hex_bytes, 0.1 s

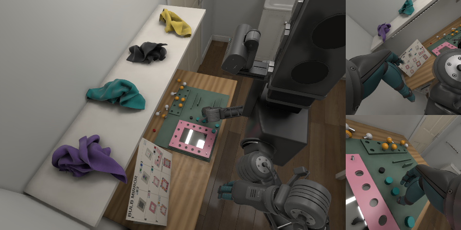R 97 1190 723, 0 100 0, -16 0 99, 40, tips 15 19 125, 24 74 126, 7 74 125, -10 40 66. L 140 675 120, 0 100 0, 93 0 -36, 96, tips 15 12 123, 21 -106 124, 4 -106 125, -13 -107 122. Base. Camera 1250, -9 84 54, 99 11 0

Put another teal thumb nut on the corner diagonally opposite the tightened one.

81D80C840800800800951800800800800800800800800800800800800800800800800800800000800800800800800800800800800800800800800800800
